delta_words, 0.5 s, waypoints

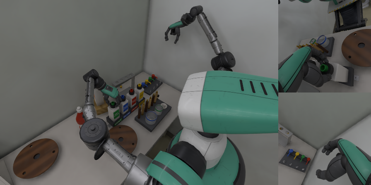R 249 340 906, 0 100 0, -74 0 67, 53, tips 15 13 124, 24 80 126, 7 81 125, -10 40 66, -22 39 59. L -122 613 527, 0 100 1, -100 0 6, 30, tips 14 -23 124, 24 -68 125, 6 -69 125, -10 -43 56, -22 -42 51. Base. Camera 800, 5 69 72, 100 -7 0

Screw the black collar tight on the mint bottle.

R right 0 close 1t500500500i500500499m500501500r500500500l500500500 L up 1 cw 6 close 15t506455480i497523492m499523490r500500500l500500500 B500500500
